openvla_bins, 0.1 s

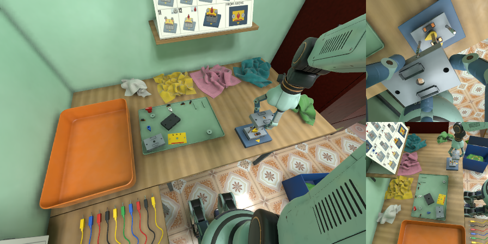R 323 -20 561, 0 55 83, 71 58 -39, 64, tips 0 -39 147, 34 20 146, -36 20 147. Base. Camera 633, 0 -56 -83

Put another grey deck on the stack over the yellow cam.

132 128 135 128 128 128 88 128 128 128 128 128 128 128 128 128 128 128 128
